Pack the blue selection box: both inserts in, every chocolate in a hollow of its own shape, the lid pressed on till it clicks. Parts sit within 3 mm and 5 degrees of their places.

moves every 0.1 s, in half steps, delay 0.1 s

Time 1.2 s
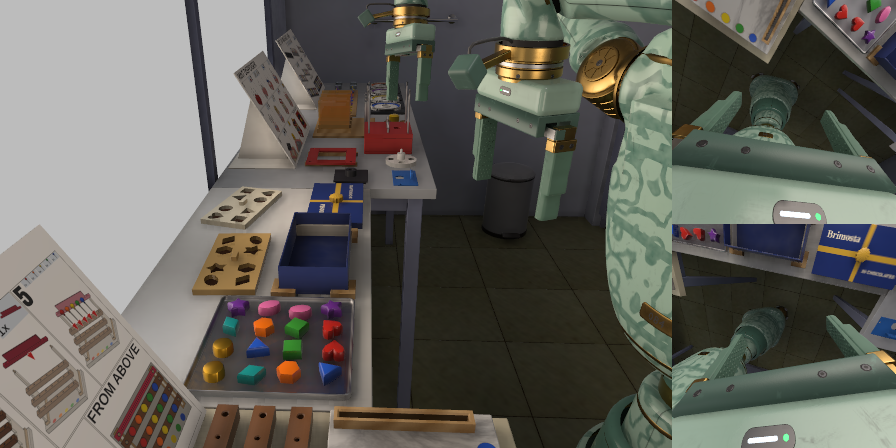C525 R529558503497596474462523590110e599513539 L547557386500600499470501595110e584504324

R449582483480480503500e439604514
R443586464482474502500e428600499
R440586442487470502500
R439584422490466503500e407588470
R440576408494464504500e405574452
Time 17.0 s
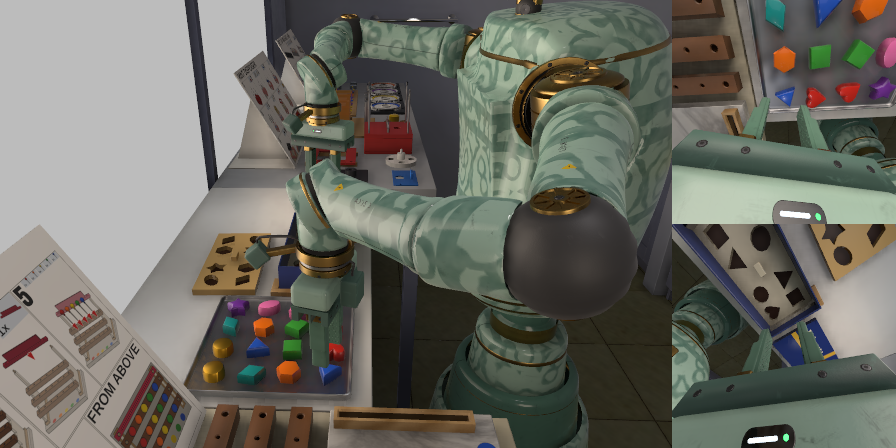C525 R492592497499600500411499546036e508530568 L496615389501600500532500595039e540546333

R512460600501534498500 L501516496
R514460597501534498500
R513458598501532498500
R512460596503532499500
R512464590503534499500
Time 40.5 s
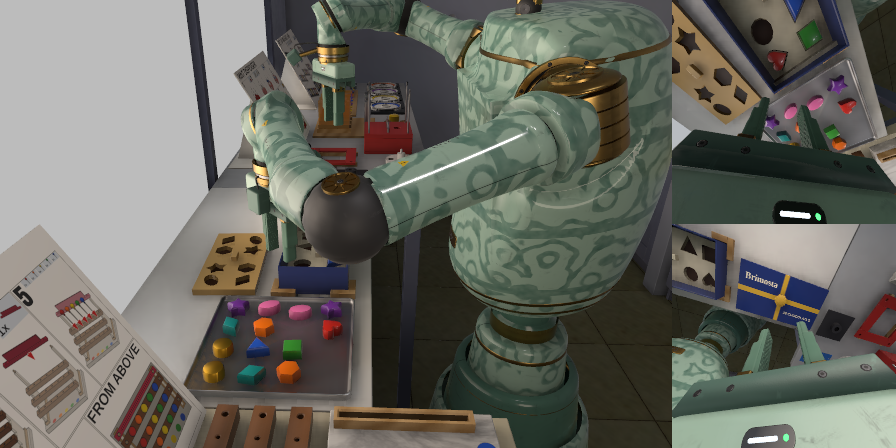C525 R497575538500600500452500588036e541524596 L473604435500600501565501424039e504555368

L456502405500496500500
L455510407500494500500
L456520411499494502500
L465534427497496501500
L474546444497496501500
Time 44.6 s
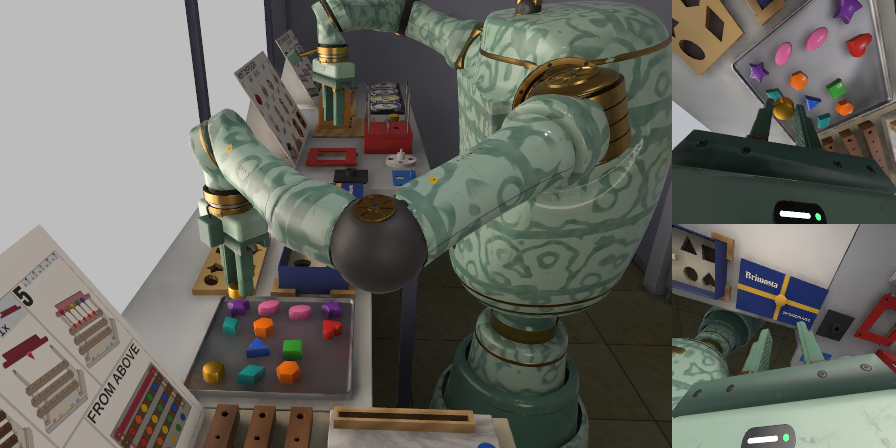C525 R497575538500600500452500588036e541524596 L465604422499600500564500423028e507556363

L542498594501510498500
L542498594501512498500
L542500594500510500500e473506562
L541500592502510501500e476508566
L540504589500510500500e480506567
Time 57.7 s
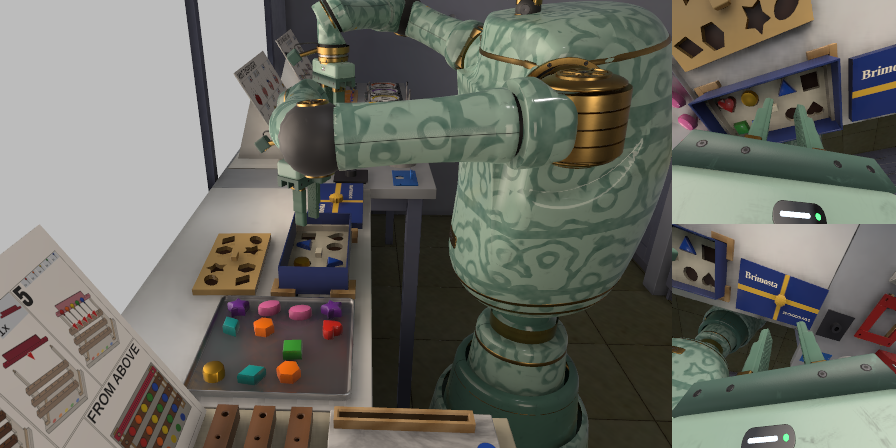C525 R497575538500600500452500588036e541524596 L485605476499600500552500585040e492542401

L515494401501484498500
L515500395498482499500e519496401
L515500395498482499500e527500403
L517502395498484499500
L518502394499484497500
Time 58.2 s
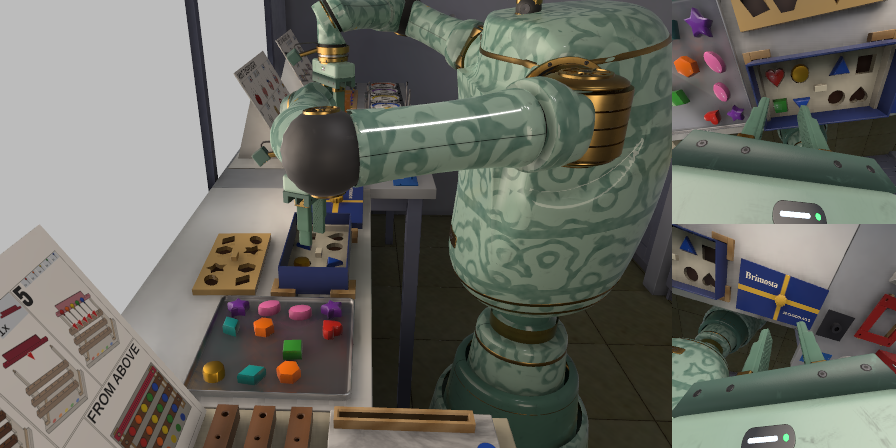C525 R497575538500600500452500588036e541524596 L489604449499600501538500592040e499541374

L515504395499482497500
L515510395498482499500
L516520399498484499500
L514536416498486499500
L511550436498486499500
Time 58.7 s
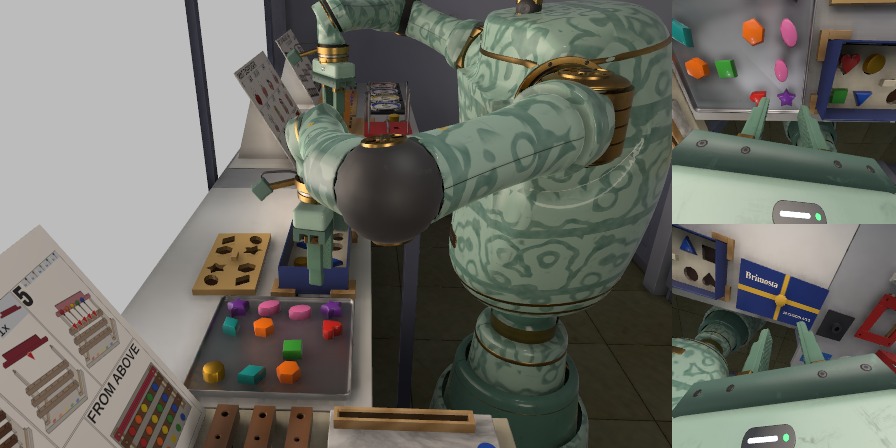C525 R497575538500600500452500588036e541524596 L493607421500600501523499597040e515543350

L505548463498488499500
L502538484498492499500
L502520494
L503506499
hold
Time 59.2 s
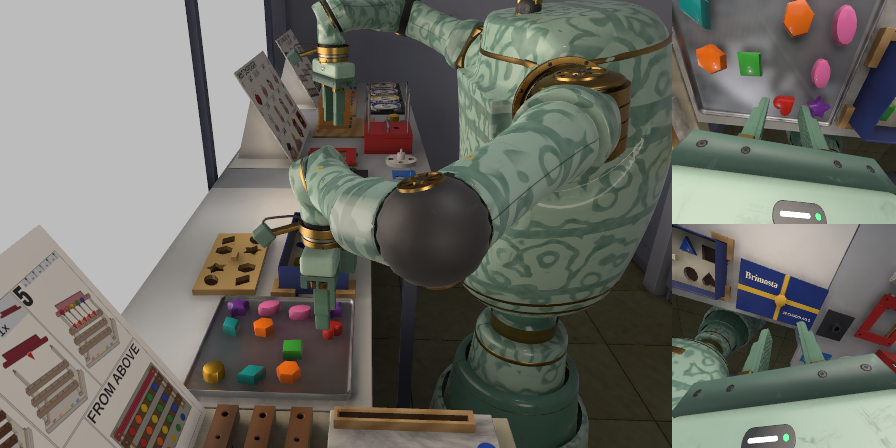C525 R497575538500600500452500588036e541524596 L495617414500600500516500599040e519547347

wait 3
L500498500
hold
hold
L500510500
L498520499
L500522500
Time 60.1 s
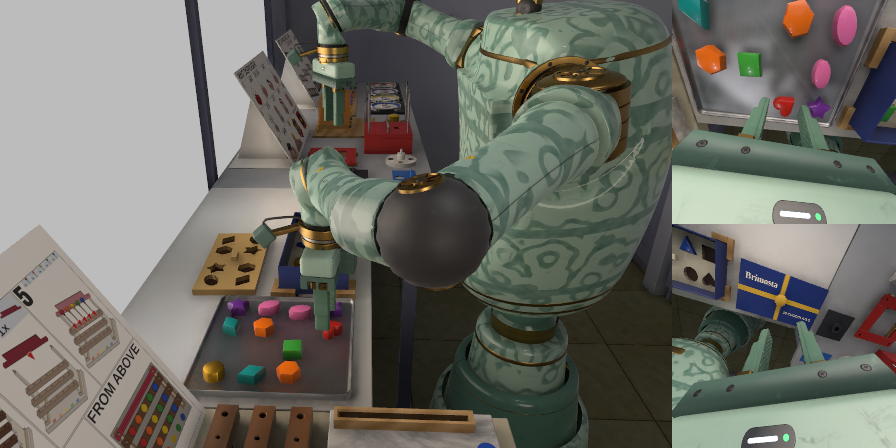C525 R497575538500600500452500588036e541524596 L494618414500600500516500599040e519548348

L500518500
L500510500
hold
L502500501
L502500501502500501489
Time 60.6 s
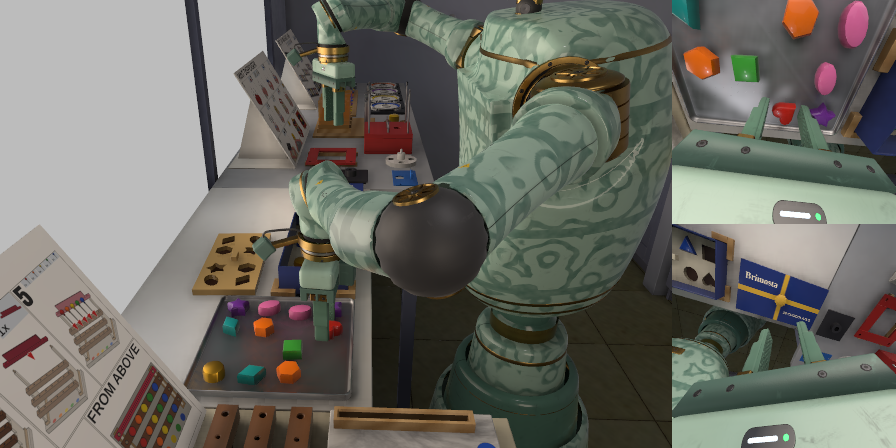C525 R497575538500600500452500588036e541524596 L494622414500600500516500599040e518550348

hold
hold
L500498500500500500497
hold
L500498500500500500490
L503500499500500500490
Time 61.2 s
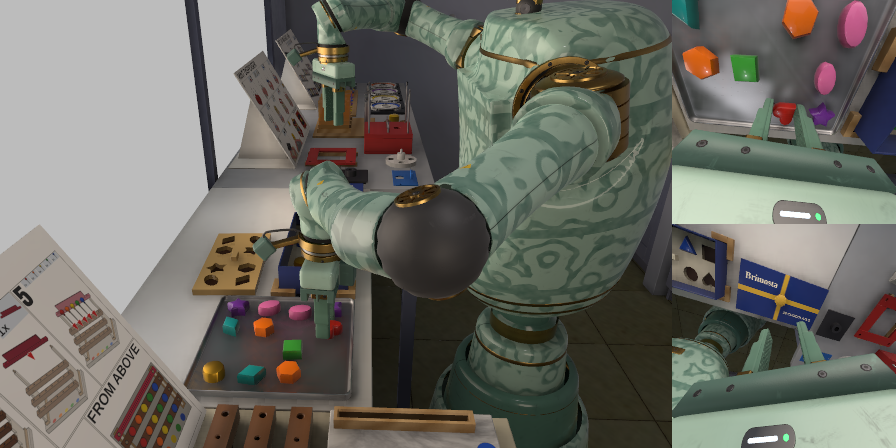C525 R497575538500600500452500588036e541524596 L494621414500600501516499599029e519550348

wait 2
L500498500
hold
L500496500
L500476500
L501454503500498500500
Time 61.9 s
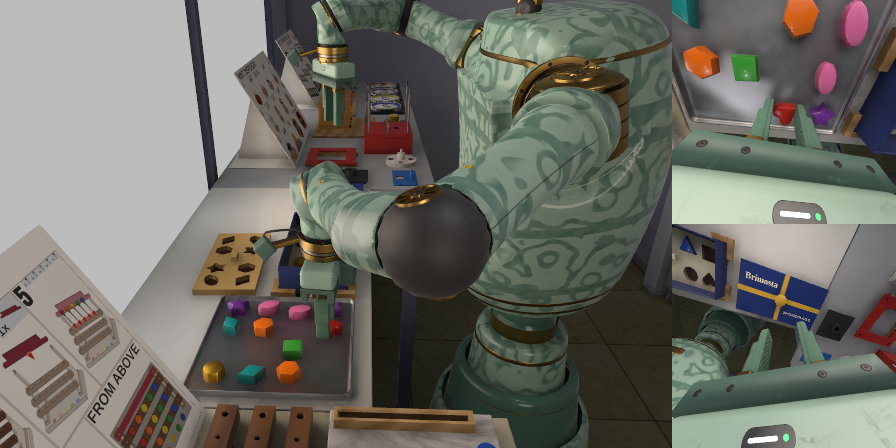C525 R497575538500600500452500588036e541524596 L494621414500600501516499599028e519549347

L503438516500490500500
L504434536498480499500
L503444563498474499500
L503462586500472500500
L505480598503472499500
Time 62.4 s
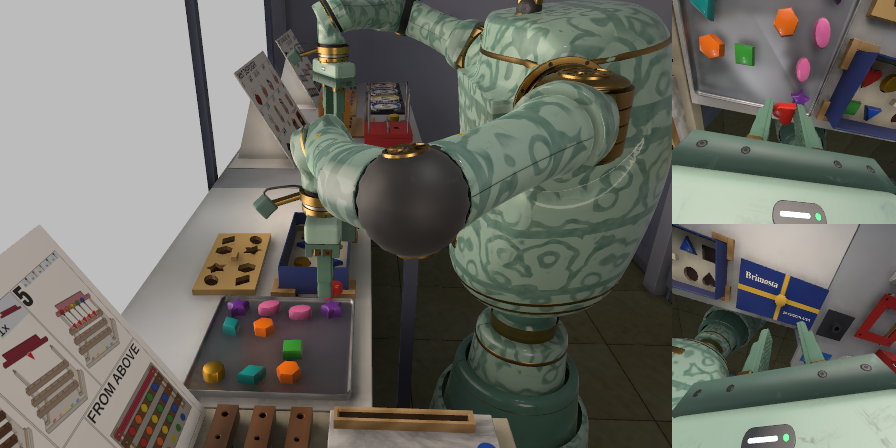C525 R497575538500600500452500588036e541524596 L495605424500600500500500600028e509539357

L506490600503470499500
L506496600502472501500
L505498602502472501500e457494599
L506500600502472501500e466498598
L504500599502472501500e474494595
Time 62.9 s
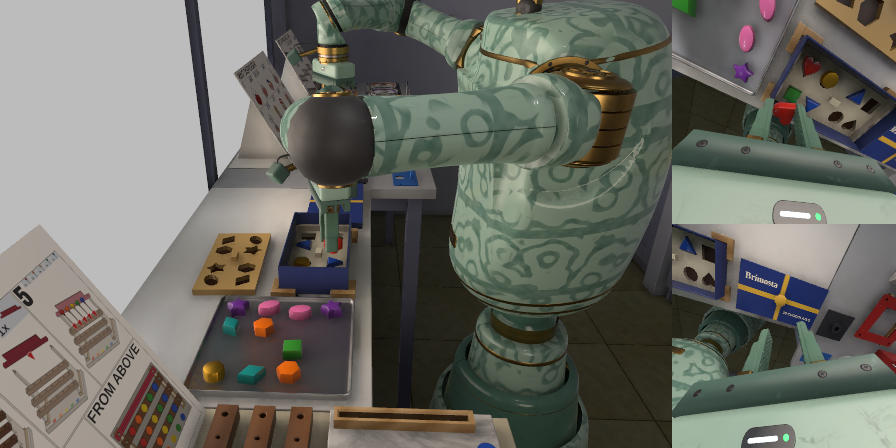C525 R497575538500600500452500588036e541524596 L496603452500600499472501596028e495535384

L504500599502472501500e481494598
L505500602502470501500e489496600
L505504598502472501500
L505510591502474501500
L502518571504478501500
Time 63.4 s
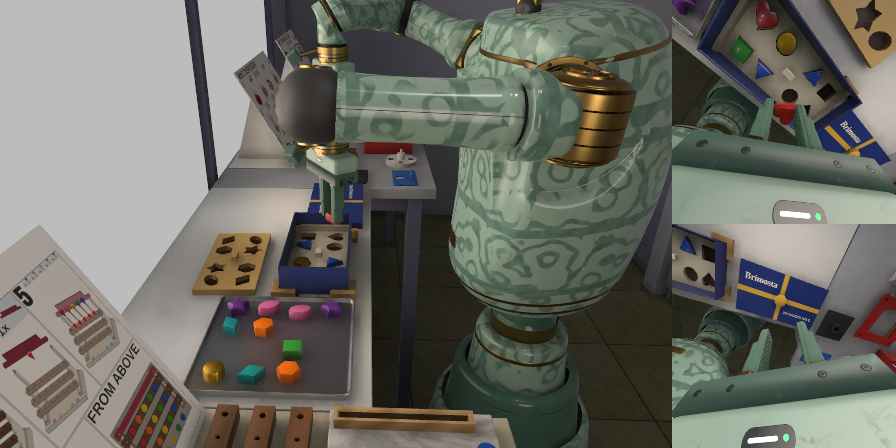C525 R497575538500600500452500588036e541524596 L497604479500600499447501585028e493534412

L502526548504484501500
L500538523502490501500
L500546506
L498538499
L501528498
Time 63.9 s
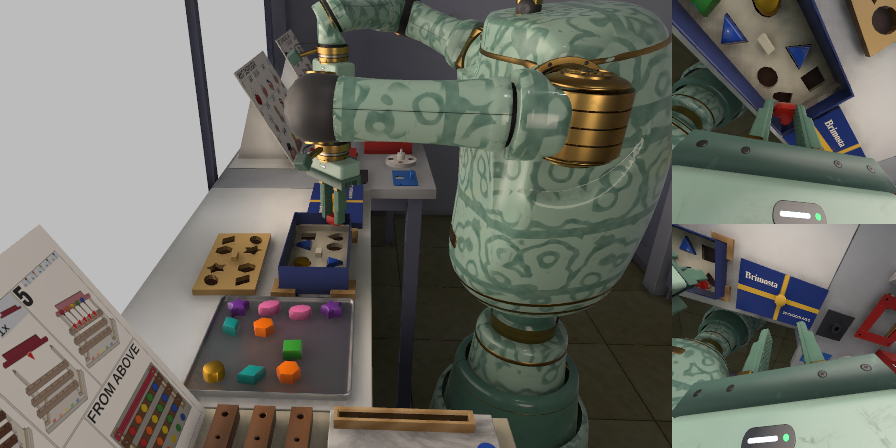C525 R497575538500600500452500588036e541524596 L497614489500600500438500579028e493540419

L501514498
hold
hold
hold
L503506499
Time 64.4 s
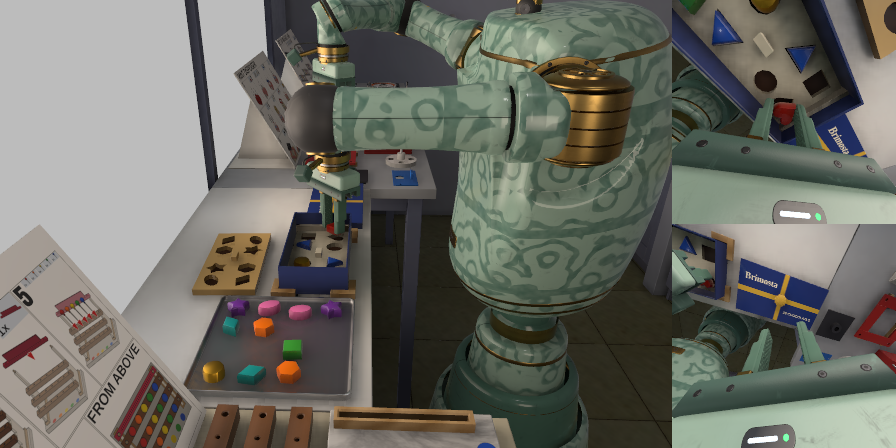C525 R497575538500600500452500588036e541524596 L497616488500600500438500579028e493542418

L503512497
L503510499
L501508498
L501508498
L500508500
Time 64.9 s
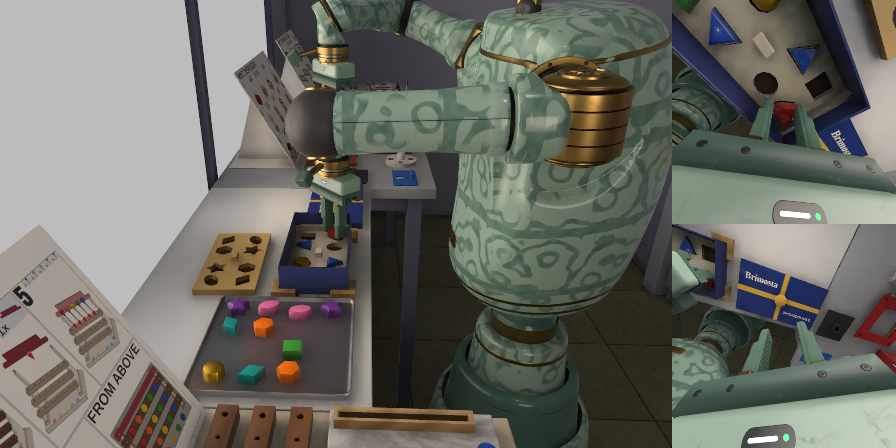C525 R497575538500600500452500588036e541524596 L497619488500600500438500579028e494544418

L500508500
L500508500500500500510
L503504499500500500503
L503500499
hold
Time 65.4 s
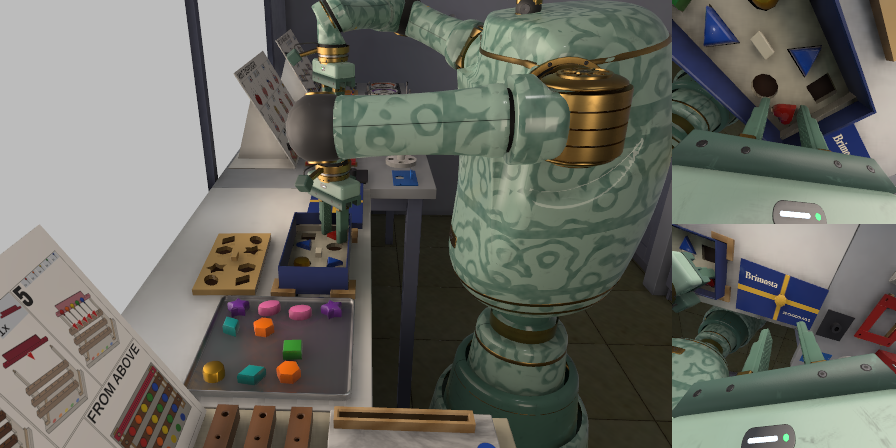C525 R497575538500600500452500588036e541524596 L497621488500600500438500579031e494545419

hold
L500500500
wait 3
L502482501
L502464501
L501448498e498472495
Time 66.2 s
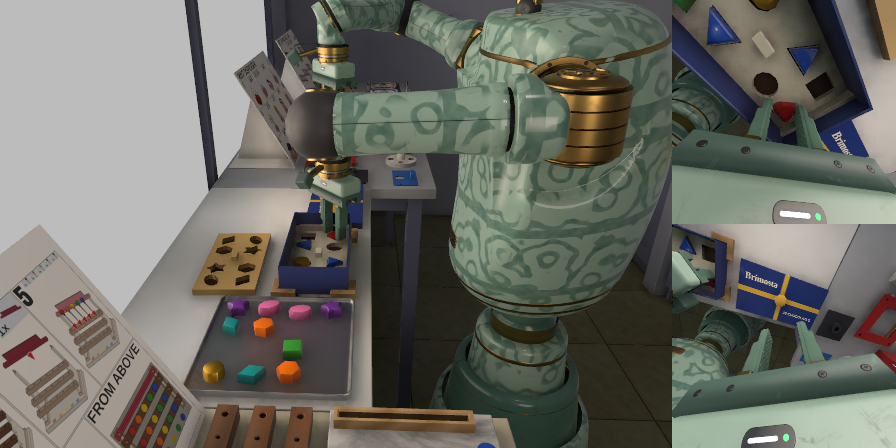C525 R497575538500600500452500588036e541524596 L497617488500600500438500579031e493542418

L501438496
L496444488500502500500
L489456472500506500508
L476472444500508500500
L466486419500508500500
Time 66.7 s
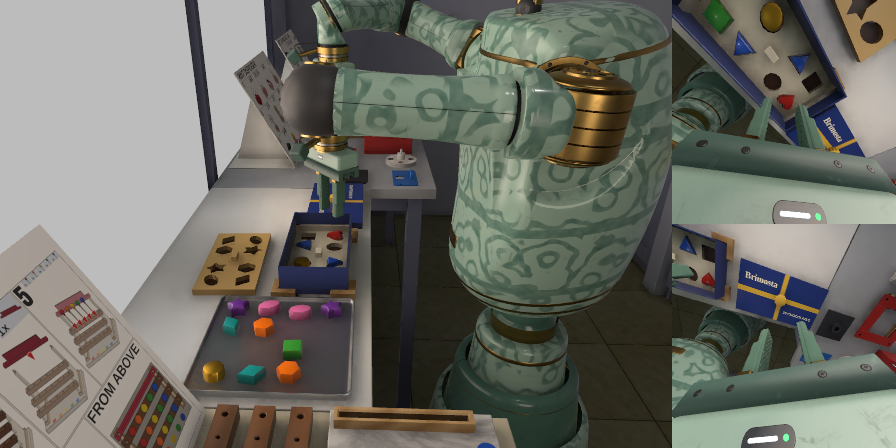C525 R497575538500600500452500588036e541524596 L494604481500600500441499581039e493534410

L460494406500508500500
L459498402498510499500
L458500399498510499500e513514407
L458502399498510499500
L458502399498510499500
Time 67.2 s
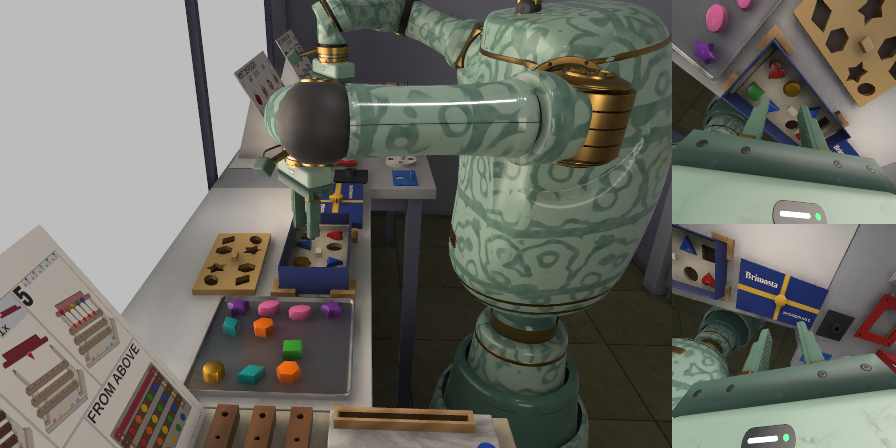C525 R497575538500600500452500588036e541524596 L483604455500600501449499586039e495536384

L460500400498510499500
L460500400500508500500
L458500399499510502500
L457500401497510501500
L457500401498510499500
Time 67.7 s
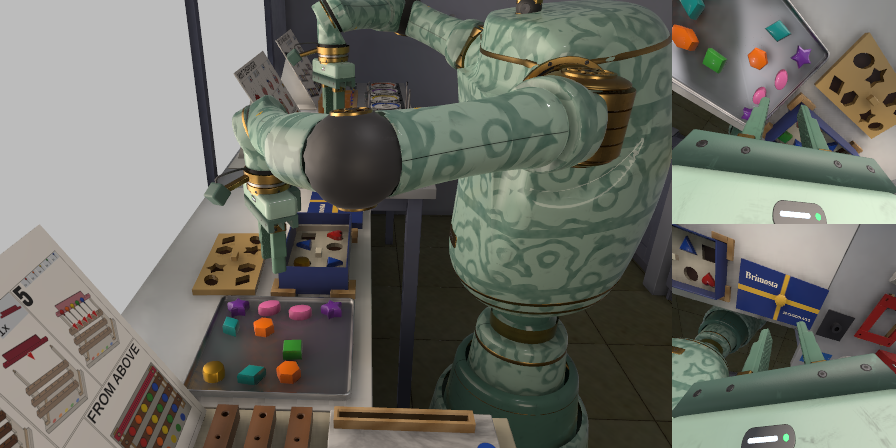C525 R497575538500600500452500588036e541524596 L471604427500600500458499591039e505538363

L458500399500508500500
L460500400500508500500
L461508403497510501500
L462518407497510501500
L467534422500508500500
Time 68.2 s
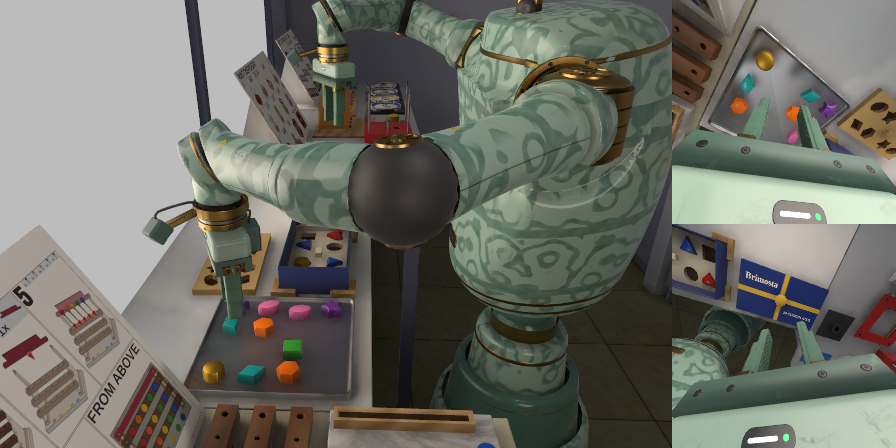C525 R497575538500600500452500588036e541524596 L460606400500600500466500594039e514541352

L475548440500508500500
L485548465497506501500
L494538487499504502500
L499520497499502502500
hold
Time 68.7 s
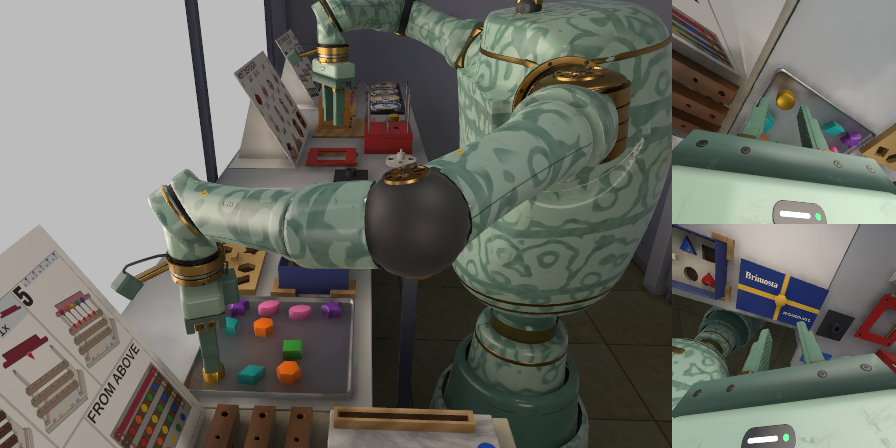C525 R497575538500600500452500588036e541524596 L456617391500600500471500596039e515547351

L502500501
hold
hold
hold
L499508504
L496520505
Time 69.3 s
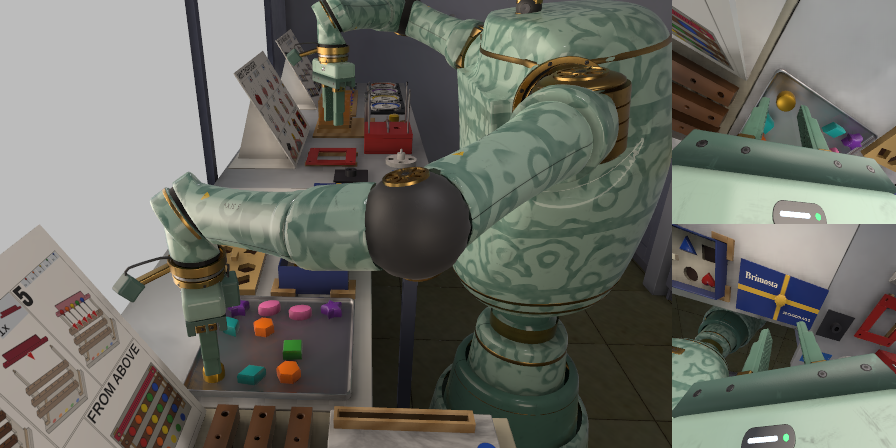C525 R497575538500600500452500588036e541524596 L456617391500600500471500596039e515547351

L497522503500502500500
L499518502
L502510501
hold
hold
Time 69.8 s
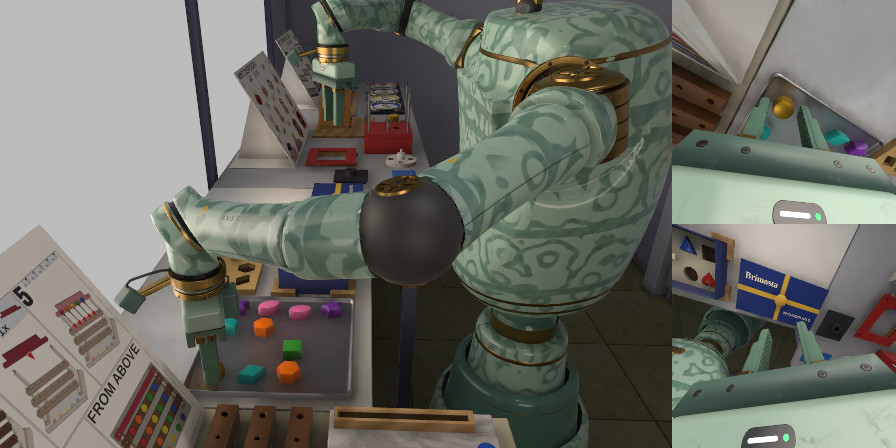C525 R497575538500600500452500588036e541524596 L456622391500600500472500596039e514549352

L500498500500500500489
hold
hold
L502500501500500500497
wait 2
L500500500500500500496
L500500500500500500509
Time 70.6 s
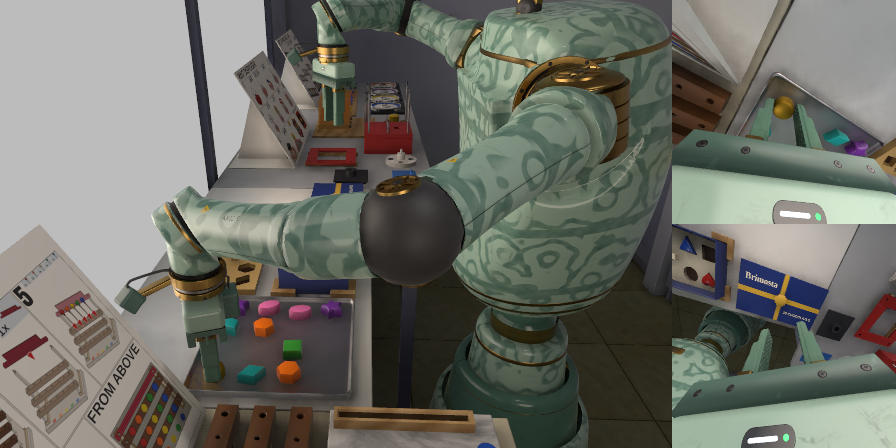C525 R497575538500600500452500588036e541524596 L456622392500600500472500596028e514549352

L500500500500500500490
hold
hold
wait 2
L502476501
L504452501
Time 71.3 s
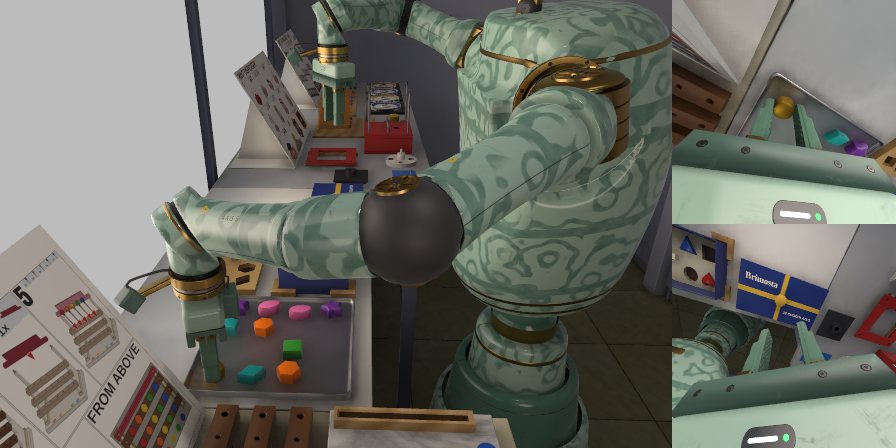C525 R497575538500600500452500588036e541524596 L456620392500600500472500596028e514548352

L508436514500496500500
L516434531500494500500
L526444556500494500500
L536462577500494500500
L542478588501494498500
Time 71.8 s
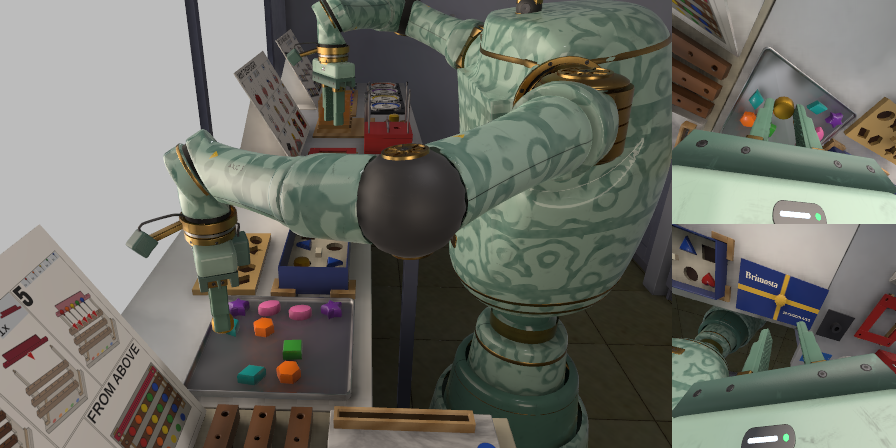C525 R497575538500600500452500588036e541524596 L461605403499600500467500594028e513541353

L544492589501494498500
L543498591501494498500
L545498593500494500500
L543498591502494501500
L543498591503494499500
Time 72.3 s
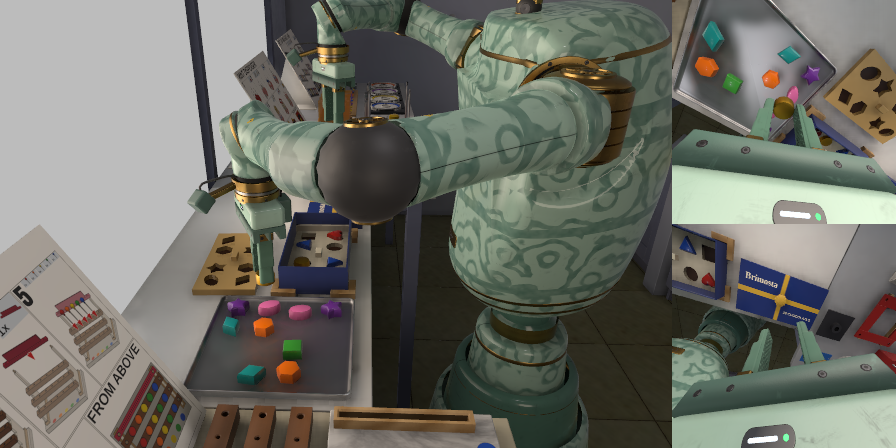C525 R497575538500600500452500588036e541524596 L473604428499600500461500592028e504538364

L543500591501494498500
L544500589500494500500
L545498591502494501500
L545498591502494501500
L543500591500494500500
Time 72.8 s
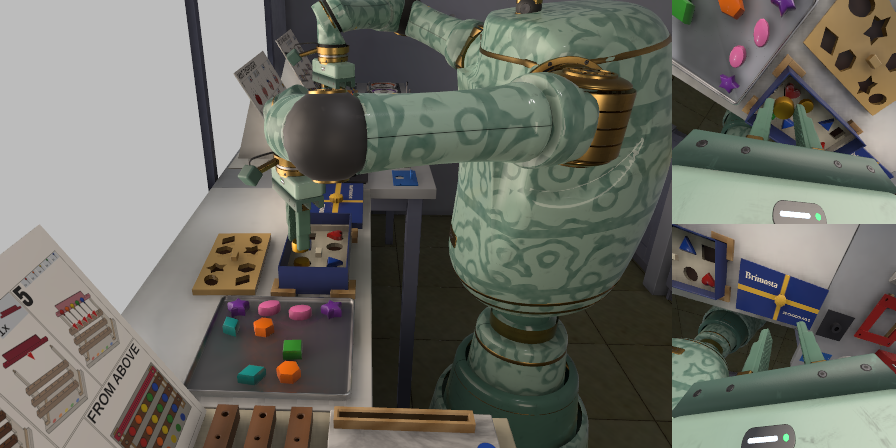C525 R497575538500600500452500588036e541524596 L485604454500600500456500590028e496535383

L543500591501494498500e482500585
L542504588503494499500e487506581
L540510583502494501500e493506578
L530516562502494501500
L521524542
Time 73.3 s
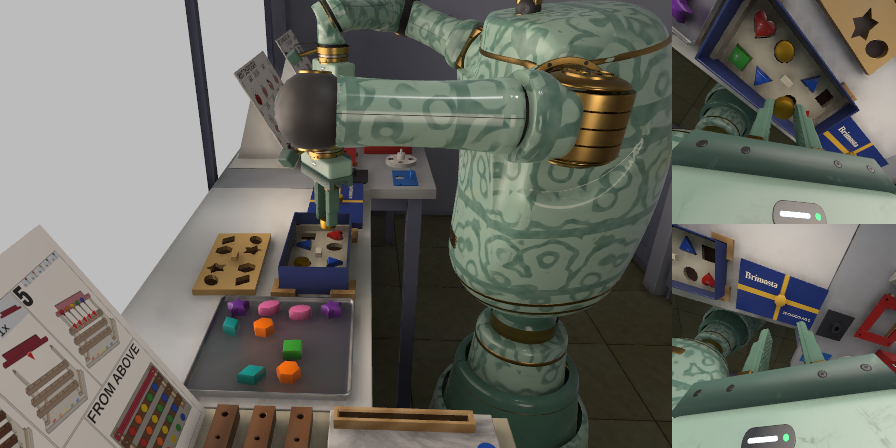C525 R497575538500600500452500588036e541524596 L496606476500600500450500587028e492536405

L510538521
L502546505
L501538498
L501526498
L501514498
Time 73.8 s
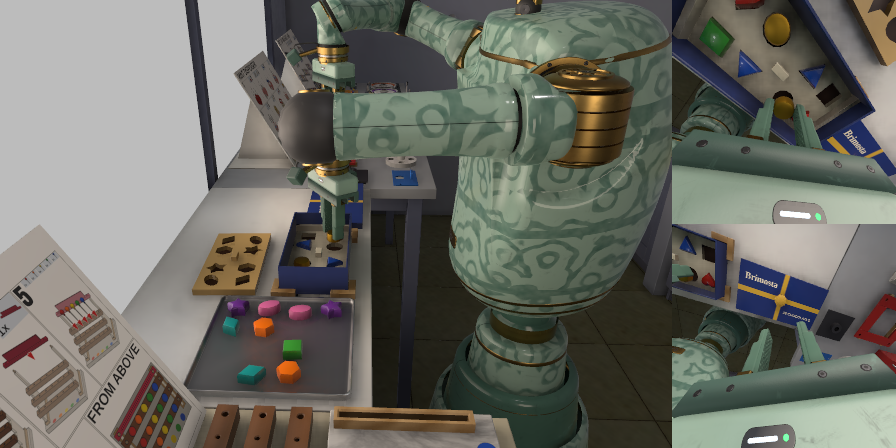C525 R497575538500600500452500588036e541524596 L497616479500600500450500587028e492543408

hold
hold
hold
L502504501
L503508499
L501508498
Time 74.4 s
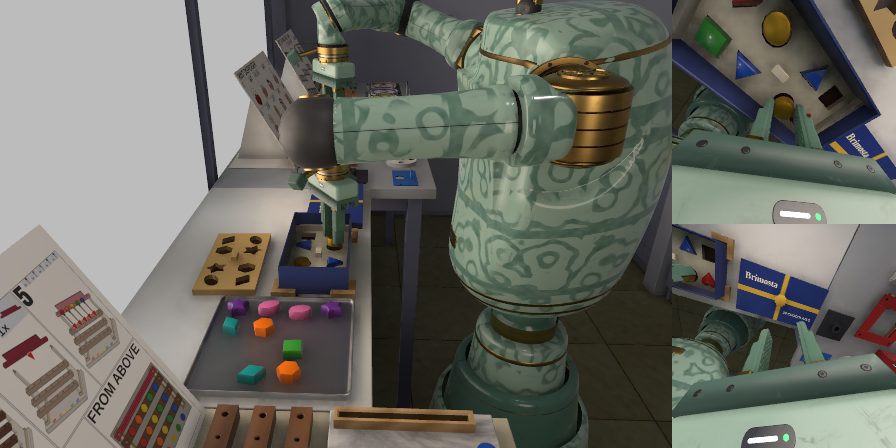C525 R497575538500600500452500588036e541524596 L497618479500600500450500587028e492544408

L500506500
L500508500
L500508500
L500508500
L501508498500500500510
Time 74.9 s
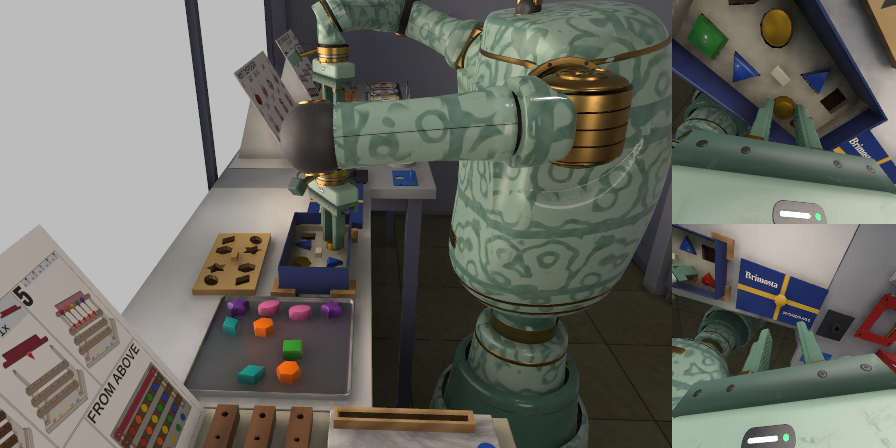C525 R497575538500600500452500588036e541524596 L497620479500600501450500587028e493545409

L501504498500500500503
hold
hold
hold
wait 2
L502484501
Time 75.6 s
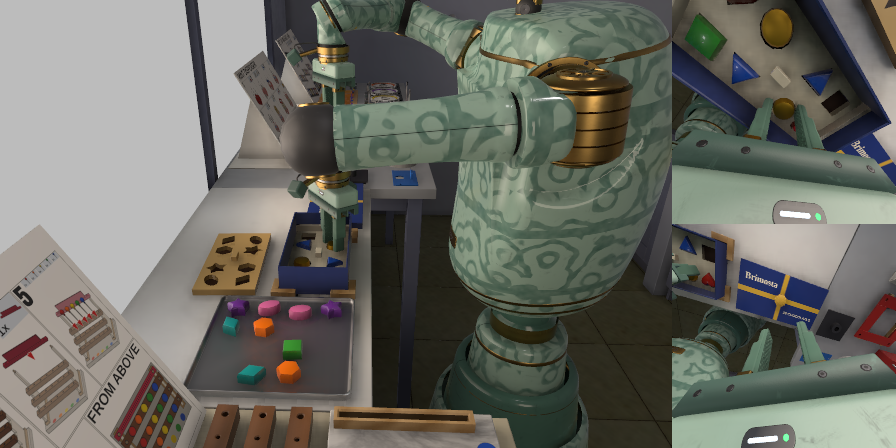C525 R497575538500600500452500588036e541524596 L497621479500600500450500587031e493546409

L502466501
L502450501
L501440498
L498444487500504500500e499468485
L496456471500508500506
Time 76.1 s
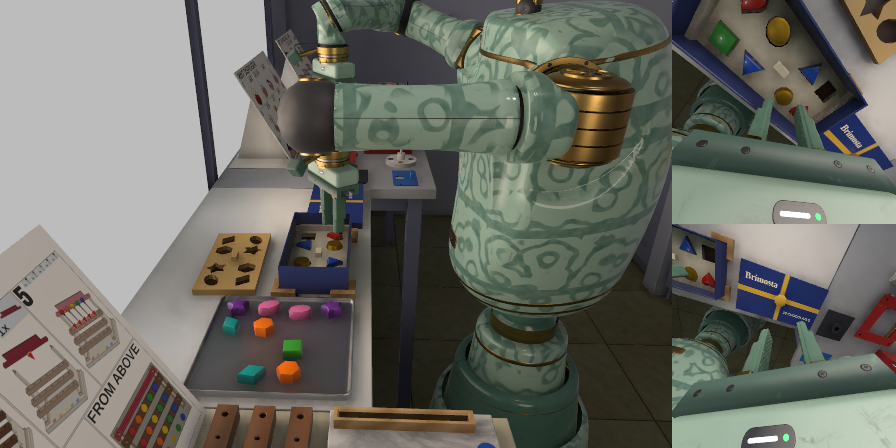C525 R497575538500600500452500588036e541524596 L497608478500600501451499587031e492537406

L489474443498512499500
L483484419498516499500
L482494404500516500500
L481498399500516500500
L480502397498518499500e528514401
